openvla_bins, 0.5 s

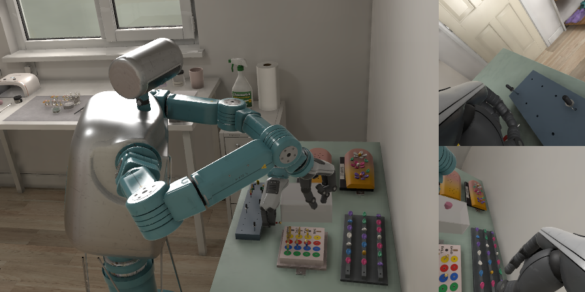R 228 126 1177, 14 87 48, 83 -37 42, 5, tips 15 33 124, 16 61 126, 6 44 74. L 145 224 1451, 9 89 45, 30 -46 84, 0, tips 18 -39 106, 20 -51 107, 7 -43 65. Base. Camera 879, -9 -89 -45

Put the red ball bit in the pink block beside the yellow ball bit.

128 128 128 128 128 128 12 128 128 128 128 128 128 128 128 128 127 123 125 128 128 128 0 128 128 128 128 128 128 128 128 128 128 128 128
